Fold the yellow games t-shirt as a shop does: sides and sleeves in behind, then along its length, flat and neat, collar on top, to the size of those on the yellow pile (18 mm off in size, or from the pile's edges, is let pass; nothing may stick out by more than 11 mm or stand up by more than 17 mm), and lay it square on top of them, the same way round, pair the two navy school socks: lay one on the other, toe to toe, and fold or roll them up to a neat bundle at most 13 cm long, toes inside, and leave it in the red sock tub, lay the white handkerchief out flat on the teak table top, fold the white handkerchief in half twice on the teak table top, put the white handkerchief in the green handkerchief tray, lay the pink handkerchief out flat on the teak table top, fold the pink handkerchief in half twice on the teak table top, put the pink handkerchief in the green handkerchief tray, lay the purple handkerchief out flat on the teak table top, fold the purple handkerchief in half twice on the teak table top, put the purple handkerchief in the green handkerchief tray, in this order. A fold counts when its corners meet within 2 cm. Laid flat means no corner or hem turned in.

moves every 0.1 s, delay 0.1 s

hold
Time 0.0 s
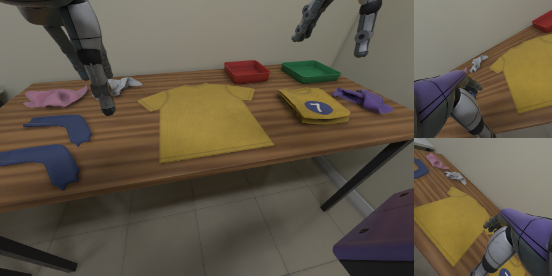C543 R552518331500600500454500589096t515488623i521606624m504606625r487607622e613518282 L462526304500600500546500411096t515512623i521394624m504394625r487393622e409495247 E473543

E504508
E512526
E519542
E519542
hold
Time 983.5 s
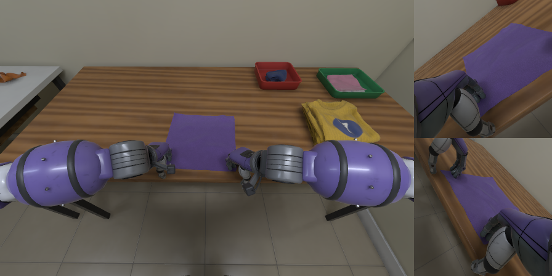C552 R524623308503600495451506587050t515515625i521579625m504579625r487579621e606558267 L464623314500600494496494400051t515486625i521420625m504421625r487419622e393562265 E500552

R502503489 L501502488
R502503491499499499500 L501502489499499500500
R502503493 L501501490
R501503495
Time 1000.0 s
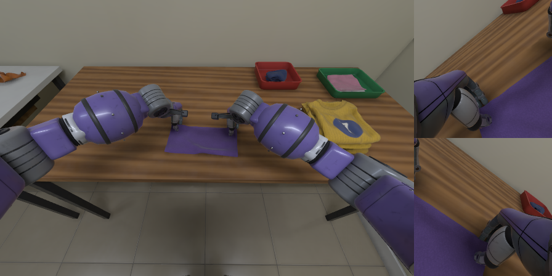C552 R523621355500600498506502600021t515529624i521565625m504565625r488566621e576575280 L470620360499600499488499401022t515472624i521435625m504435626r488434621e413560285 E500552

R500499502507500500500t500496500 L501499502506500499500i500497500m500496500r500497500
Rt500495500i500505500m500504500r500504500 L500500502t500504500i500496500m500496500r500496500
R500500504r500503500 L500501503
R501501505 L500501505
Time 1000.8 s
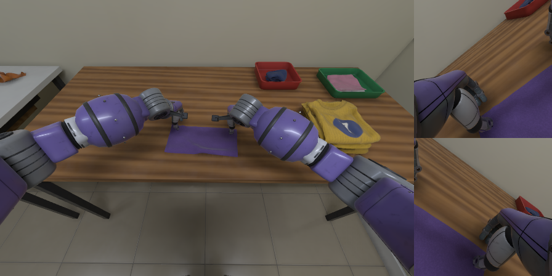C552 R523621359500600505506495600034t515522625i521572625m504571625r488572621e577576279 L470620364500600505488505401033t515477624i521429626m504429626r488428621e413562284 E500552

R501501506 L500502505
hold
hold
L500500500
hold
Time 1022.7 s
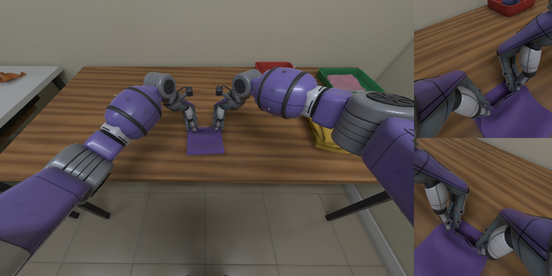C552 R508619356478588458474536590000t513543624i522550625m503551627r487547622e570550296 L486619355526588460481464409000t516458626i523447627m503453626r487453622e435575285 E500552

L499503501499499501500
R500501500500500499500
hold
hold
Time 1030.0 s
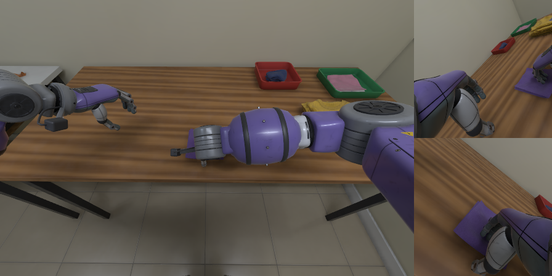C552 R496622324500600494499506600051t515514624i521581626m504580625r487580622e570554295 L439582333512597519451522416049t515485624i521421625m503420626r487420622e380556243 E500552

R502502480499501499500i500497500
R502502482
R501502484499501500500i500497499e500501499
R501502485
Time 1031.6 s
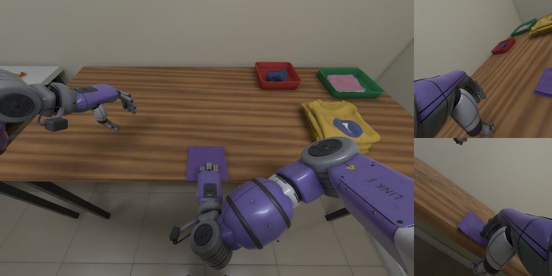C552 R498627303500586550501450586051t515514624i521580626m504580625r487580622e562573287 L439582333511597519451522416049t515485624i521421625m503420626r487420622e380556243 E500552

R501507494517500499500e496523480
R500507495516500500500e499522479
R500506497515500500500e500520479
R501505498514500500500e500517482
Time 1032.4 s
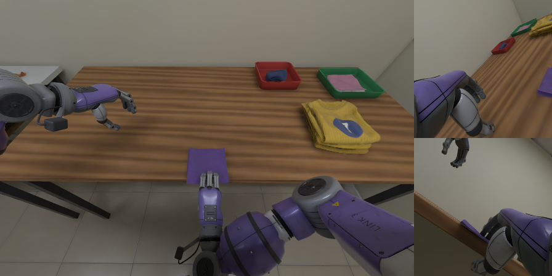C552 R498630302501562579500421562050t515514624i521580625m504579626r487580622e560588274 L439582333512597519451523416049t515485624i521421625m503420626r487420622e380556243 E500552

Rt500503500i500497500m500496499r500497500
R500500500t500504499i500498500m500498499r500494500
R500499500500499501500t501514498i500493499m500495499e506502496
Rt500503500i500496500m500495500r500497500e508503494
R501499500t500503500m500499500r500497500
R501498500t501514497i499489499m500495499r500496500e506502495
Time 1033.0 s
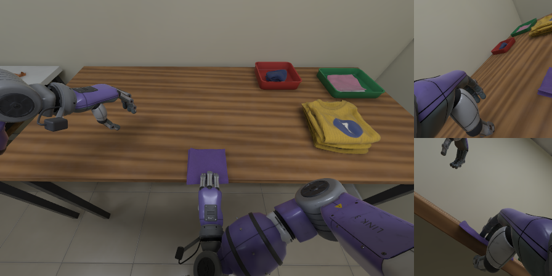C552 R498629302500562579501421562038t515524623i521576625m504576625r487575622e562588272 L439582333512597519451522416049t515485624i521421625m503420626r487420622e380556243 E500552

R501497501t500502500i500496500m500496500r500495500e507503494
Rt500500501i500496500m500496500r500496500e506503494
R500498500t499497502i500502500m500497501r500495500
R500497500m500496500e505502495
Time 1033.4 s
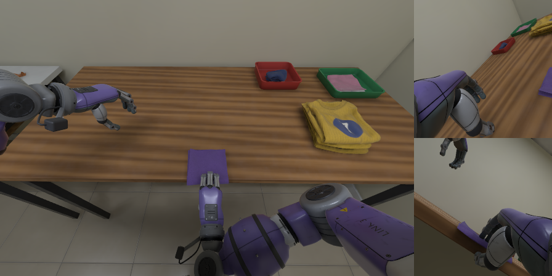C552 R499628302500562579500421562030t515527623i521572625m504572625r487570622e564589270 L439582333512597519451522416049t515485624i521421625m503420626r487420622e380556243 E500552

R501497501t500503500m500496500r500494500e506503493
R501498501t500504500m500495500e505503493
R500498500i500501500m500496500r500495500e504503495
R500498500t500503500m500496500r500494500e504503495
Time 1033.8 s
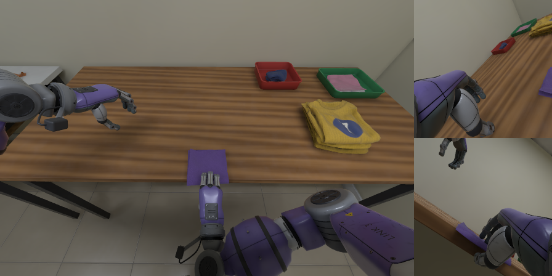C552 R499627302500562579500421562027t515529624i521574625m504568625r487564622e566591268 L439582333512597519451523416049t515485624i521421625m503420626r487420622e380556243 E500552

R500497500t500503500m500495500r500494500e504503494
R500497501t500503500r500494499e504502494
R500498501t500503500i500501500m500495500r500493499e504502494
R501497501t500504500m500495500r500494500e504502495
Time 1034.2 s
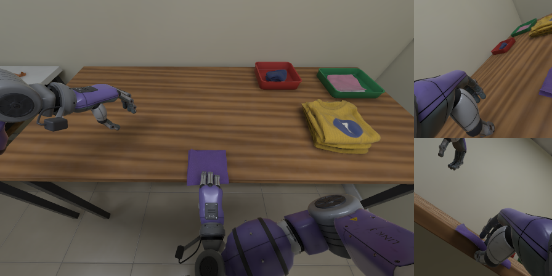C552 R499626302500562579500421562022t515532624i521575625m504563625r487558622e568592266 L439582333512597519451523416049t515485624i521421625m503420626r487420622e380556243 E500552

R501497500m500495500r500495500e504502495
R500497500t500505500m500494500r501494500e504503494
R500498500t500505499m500493499r501493499e503503493
R500499500t499506499m500493499
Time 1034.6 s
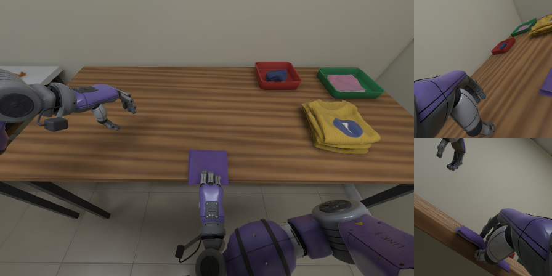C552 R499625302500562579500421562018t516534625i521576625m504559626r487552622e569593263 L439582333512597519451522416049t515485624i521421625m503420626r487420622e380556243 E500552

Rt499507499m500492498
Rt500512496i500495499m500495497r500511499
Rt503530487i500484497m501490494r500510499
Rt506543476i499476494m502485492
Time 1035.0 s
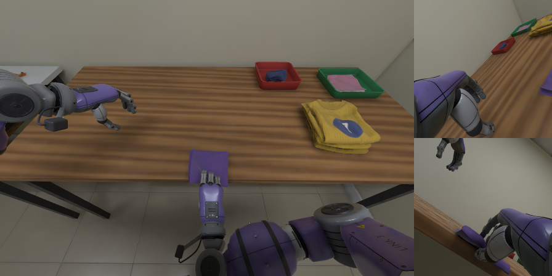C552 R499624302500562579500421562015t515535625i521575625m503556626r487550622e570593262 L439582333511597519451522416049t515485624i521421625m503420626r487420622e380556243 E500552

Rt505536477i499479494m501486493
Rt502532479
Rm501484492r500499500
Rt500524484i501479493
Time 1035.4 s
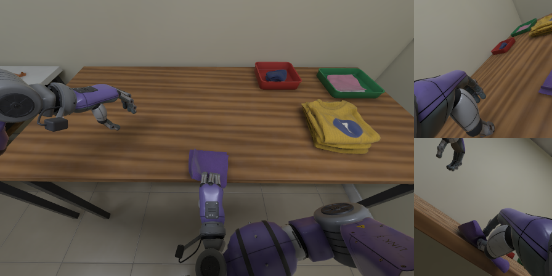C552 R499624302500561579500421561000t522555618i519569625m501553625r487558621e570593262 L439582333512597519451522416049t515485624i521421625m503420626r487420622e380556243 E500552

Ri501478492m504485493r500498500
Ri501477492
Rt499523484
Rm499484492
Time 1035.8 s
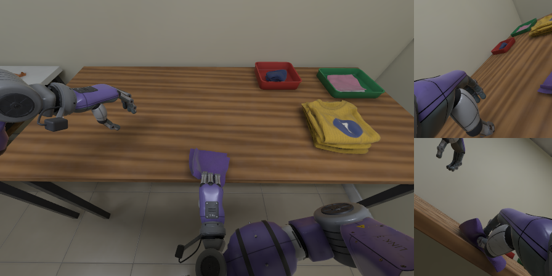C552 R499624302500562579500421562000t524557617i520569625m506553626r487557621e570593262 L439582333512597519451522416049t515485624i521421625m503420626r487420622e380556243 E500552

hold
hold
Rm502486492
hold
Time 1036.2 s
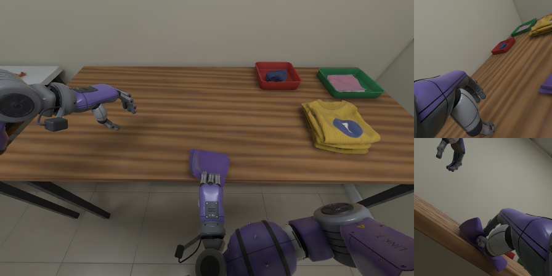C552 R499624302500561579500421561000t524558617i520569625m502551625r487556621e570593262 L439582333512597519451523416049t515485624i521421625m503420626r487420622e380556243 E500552

R500503499t497519487i501478492m502489493
R500504498t494502498i501483496m500497497r500502501e500503494
R500505498t491481506i501491499m500508499r500506501e501505491
R500506500t491472507i501495500m502511500r500506500e501505491
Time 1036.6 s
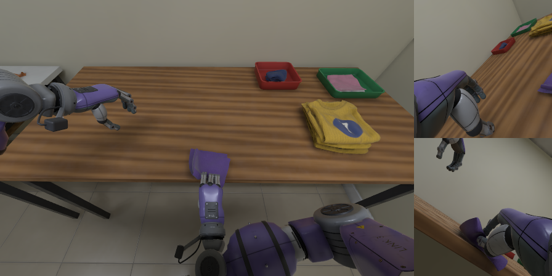C552 R499625302500561579500421561000t524557617i520569625m502552625r487557621e570593262 L439582333512597519451522416049t515485624i521421625m503420626r487420622e380556243 E500552

R500505501t490473506i501495500m501510500r500505500e501504492
R500504501t494475503i500503501m501513501r500507500e501503492
R500503501t499492500i500502500m501507500r500504500e501503492
R500503500t501496500i500507500m500506500r500507500e501504492
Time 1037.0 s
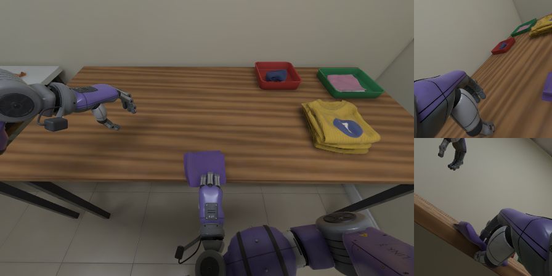C552 R499627302500562579500421562022t514527625i521563625m504565625r487564622e570595258 L439582333512597519451523416049t515485624i521421625m503420626r487420622e380556243 E500552

R501503501t502501500m499501500r500504500e501503494
R500503500t501497500i500509500m499504500r501507500
R500503501t500496500i500506500m500504500
R500503501t500495500i500505500m500506500r500505500
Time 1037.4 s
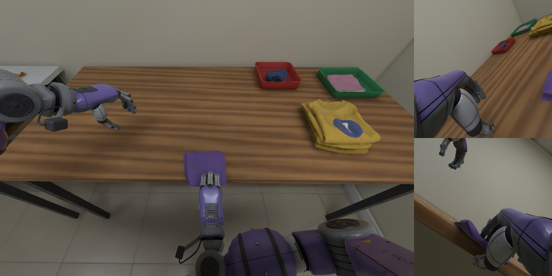C552 R499628302500562579500421562033t515523624i521571625m504571625r487571622e571596255 L439582333512597519451522416049t515485624i521421625m503420626r487420622e380556243 E500552

R500503500t500496500r500503500
R500503499t500496500i500503500m500505500r500504500
Rm500502500
hold
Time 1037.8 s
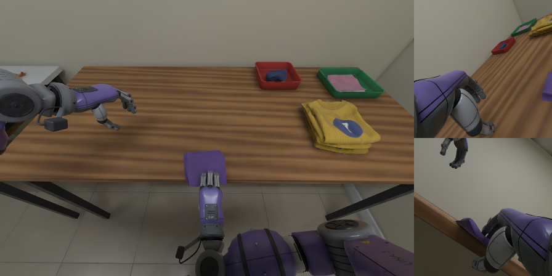C552 R499629302500562579500421562044t515518624i521577625m504577625r488576622e570597255 L439582333511597519451522416049t515485624i521421625m503420626r487420622e380556243 E500552

hold
hold
R499502499500501499500t500496500i500503500m500503500r500504500
R499504498t500497500i500502500m500502500r500503500
R499504498499500500500t500494500i500506500m500506500r500506500
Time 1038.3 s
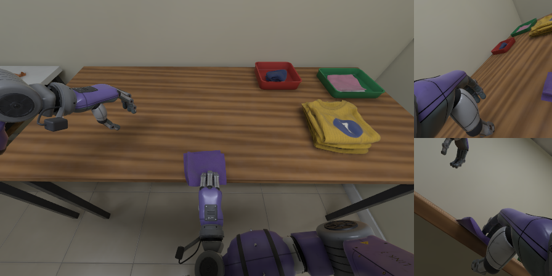C552 R498630302501562579500421562050t515514624i521580625m504580625r488580622e570597255 L439582333511597519451522416049t515485624i521421625m503420626r487420622e380556243 E500552

R500503499497500500500t501498500i500503500m500503500r500502500
R500503501t501494500i500507500m500508500r500506500
R500503503498500500500t500497500i500503500m500504500r500502500
R500503504498500500500t500493500i500508500m500508500r500507500
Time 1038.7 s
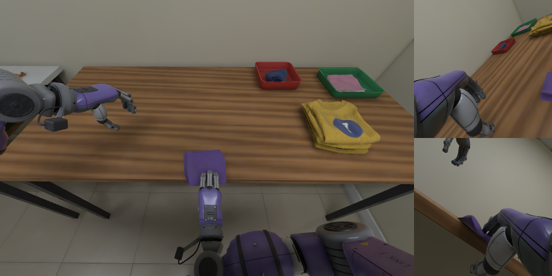C552 R498631302501564577500423564062t515509624i521587625m504587625r488586622e570597254 L439582333511597519451522416049t515485624i521421625m503420626r487420622e380556243 E500552

R500502504497500500500t500497500i500504500m501504500r500503500
R500502505497500500500t500493500i499508500m500506500r500507500
R500501506497500500500t500496500i499504500m500501500r500503500
R501501506497500500500t500495500i500504500m500503500r500504500
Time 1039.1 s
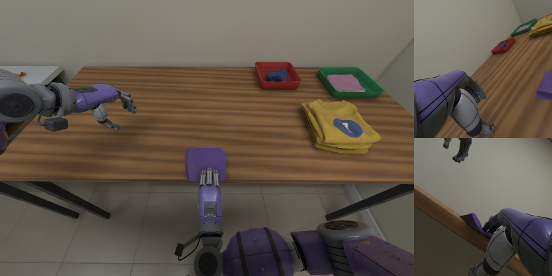C552 R498632303501566575500425566076t515503625i521595625m504594625r488592622e570597255 L439582333512597519451522416049t515485624i521421625m503420626r487420622e380556243 E500552

R500500506497500500500i500499500
R500500507497500500500r500502500
R500499507i500498500
R501499506498500500500
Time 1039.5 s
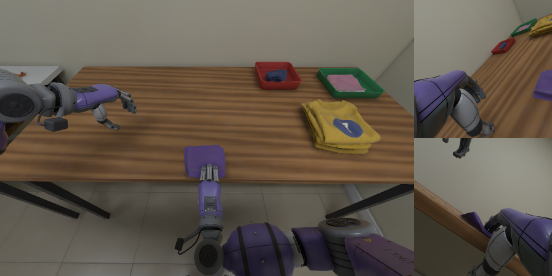C552 R498632306501569572500428569081t515500624i521595625m504596625r488594622e571596256 L439582333512597519451522416049t515485624i521421625m503420626r487420622e380556243 E500552

R500500505498500500500m500499500
R500500503i501499500
hold
Rm500499500
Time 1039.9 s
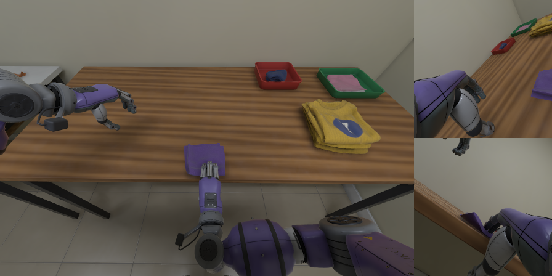C552 R499632307501571571500429571080t515499624i521595625m504595625r488595622e571595257 L439582333512597519451522416049t515485624i521421625m503420626r487420622e380556243 E500552

Ri500498500
R500500500
R500497500
R500493500
R501492500500499500500e504496505
R502492499i500501500
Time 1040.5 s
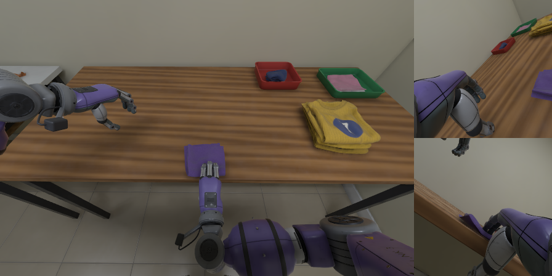C552 R499630307501571571500429571079t515499624i521593625m504595625r488595622e571595257 L439582333512597519451522416049t515485624i521421625m503420626r487420622e380556243 E500552

R503493498
R505495497
R509496494
R512497492
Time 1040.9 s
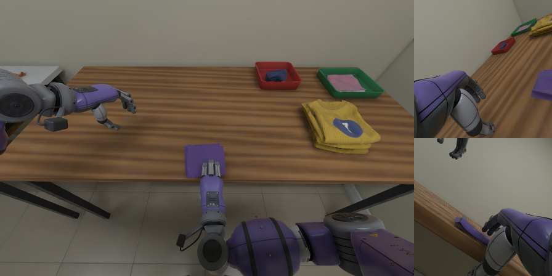C552 R500628307500571571500429571080t515499624i521594625m504595625r488595622e574594258 L439582333512597519451522416049t515485624i521421625m503420626r487420622e380556243 E500552

R513498491
R512499492
R507500495
R502500498
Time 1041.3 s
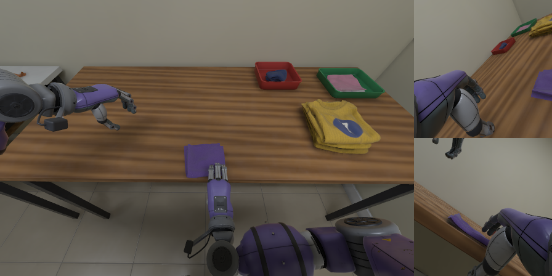C552 R505627303500571571500429571080t515499624i521594625m504595625r488595622e579593256 L439582333512597519451523416049t515485624i521421625m503420626r487420622e380556243 E500552

hold
hold
R501504499500500501500
R501507498
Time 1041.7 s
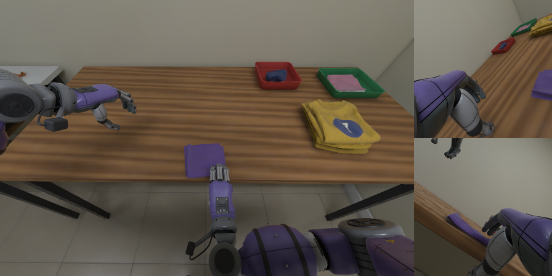C552 R506627303500571571500429571080t515499624i521594625m504595625r488595622e579593255 L439582333512597519451522416049t515485624i521421625m503420626r487420622e380556243 E500552

R501508497
R501507497
R501506499e498500502
R500504500
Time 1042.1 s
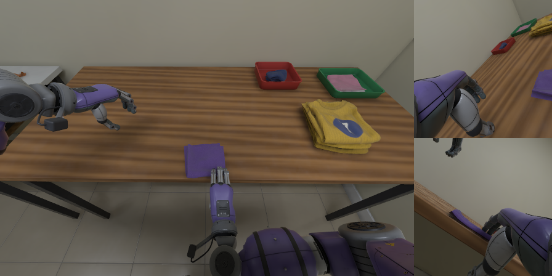C552 R506630301500571571500429571080t515499624i521594625m504595625r488595622e579593254 L439582333512597519451522416049t515485624i521421625m503420626r487420622e380556243 E500552

R500502502
R500501502
R499500504
R499500505500499500500
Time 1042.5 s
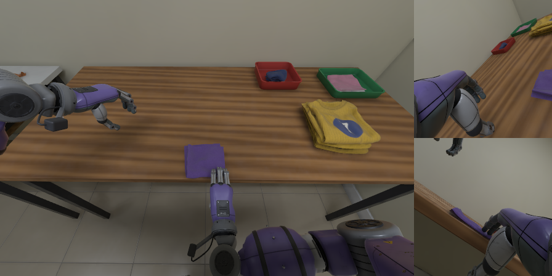C552 R506631302500571571500429571080t515499624i521594625m504595625r488595622e579593255 L439582333512597519451522416049t515485624i521421625m503420626r487420622e380556243 E500552

R499500506500498500500
R499500506
R499500505500499500500
R499500505500499500500
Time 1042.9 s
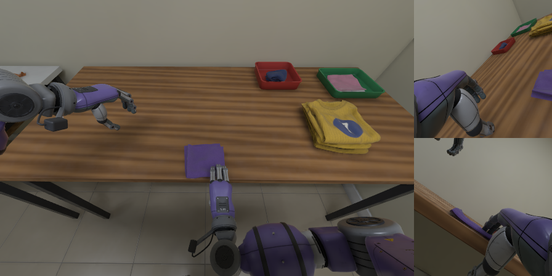C552 R506631305499571571499429571080t515499624i521594625m504595625r488595622e579593256 L439582333511597519451522416049t515485624i521421625m503420626r487420622e380556243 E500552

hold
R500500502
hold
hold
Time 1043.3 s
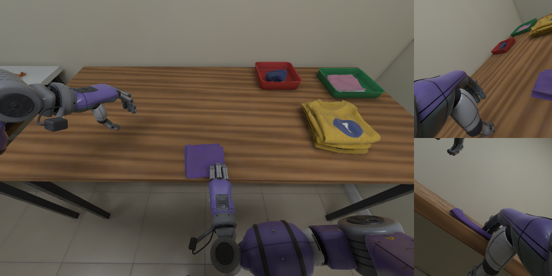C552 R505631306498571571499429571080t515499624i521594625m504595625r488595622e579592257 L439582333511597519451522416049t515485624i521421625m503420626r487420622e380556243 E500552

hold
R500496500498500500500m500499500
R500492499496500499500i500499500r500499500
R501490499495500499500t500505500i500496500m500498500
R501489500495501499500t500502500i500498500m500498500
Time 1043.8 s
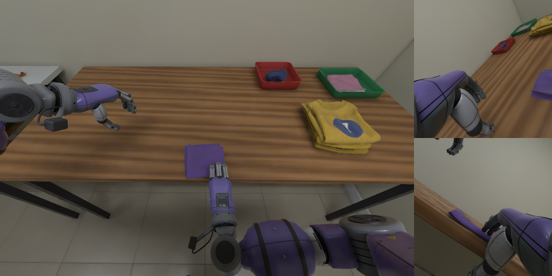C552 R505629306498573569498431573079t515499624i521594625m504594625r488595622e580592257 L439582333512597519451522416049t515485624i521421625m503420626r487420622e380556243 E500552

R501487501494501499500t500505500i500496500m500498500r500498500
R502486501493501499500t500501500i500499500m500498500e503495507
R503486501492502499500r500498500e503494508
R503486502491502498500t500501500i500499500m500498500r500498500
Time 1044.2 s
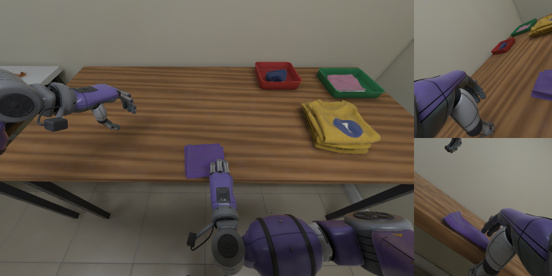C552 R506624306500579562498438579072t515504625i521590625m504592625r488593622e582590259 L439582333512597519451522416049t515485624i521421625m503420626r487420622e380556243 E500552

R503487503489501498500t500504500i500497500m500499500r500497500
R503487505488501497500t500501500i500498500m500498500r500499500
R504486507486502497500t500505500i500496500m500498500r500497500
R505486509484502496500t500512500i500492500m500495500r500496500
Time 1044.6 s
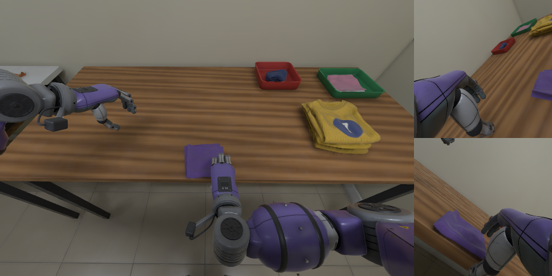C552 R508619306504587549498451587068t515506625i521588625m504590625r488590622e582587262 L439582333511597519451522416049t515485624i521421625m503420626r487420622e380556243 E500552

R506487512483501496500t499500500i500498500m500499500e498488518
R506489513483501496500t500507500i500495500m500496500r500497500e497487519
R506492514483501496500t500496500i500502500m500498500
R506495515483501496500t500500499i500500501r500498500
